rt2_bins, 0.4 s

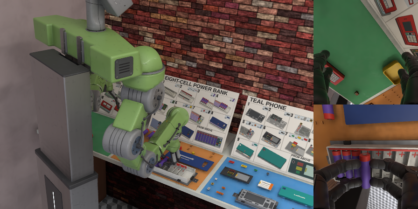R 330 -42 35, -7 19 -98, 32 -92 -20, 12, tips 18 -15 130, 18 14 130, -18 14 130, -18 -14 130. L 338 456 111, 0 0 -100, 92 -39 0, 126, tips 18 74 147, 18 -74 147, -18 -74 147, -18 74 147. Base. Camera -628 -1095 1029, 58 68 -45, 77 -64 4

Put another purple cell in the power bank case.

0 127 128 116 130 128 128 255 128 126 129 128 131 130 128 132 130 128 124 130 128 128 128 128 128 128 0 128 128 128 128 128 128 128 128 128 128 128 128 128 128 128
